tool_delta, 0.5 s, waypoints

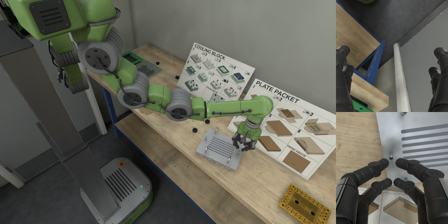R 348 750 524, 0 100 0, -81 0 58, 10, tips 19 -12 147, 18 14 147, -18 10 146, -18 -8 146. L -637 766 1058, 0 100 0, -100 0 1, 126, tips 18 74 147, 18 -74 147, -18 -74 147, -18 74 147. Base. Camera 832, 0 71 70, 100 0 0

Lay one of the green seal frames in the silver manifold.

R472581450500500492558t500468500i500531500m500534501r500464501 L500500500 B500500500
